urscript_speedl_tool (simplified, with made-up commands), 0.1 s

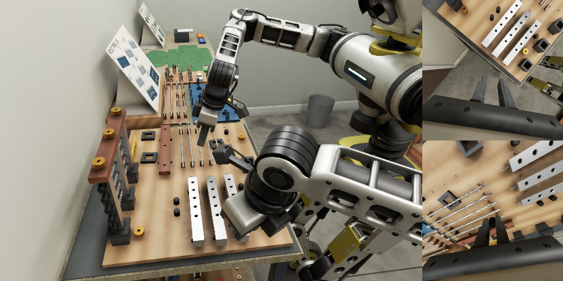R -29 447 649, -25 97 4, -14 1 -99, 14. L 59 399 306, -14 95 27, 83 -4 56, 24. Base. Camera 1419, 0 57 82, 100 1 0

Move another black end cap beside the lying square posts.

right: speedl(in_tool([-0.056, 0.199, 0.121, 0.00, 0.00, 0.00]), a=5)
right: rq_move(255)
left: speedl(in_tool([0.000, 0.000, 0.000, 0.00, 0.00, 0.00]), a=5)
left: rq_move(199)
set_base([0.000, 0.000, 0.00])
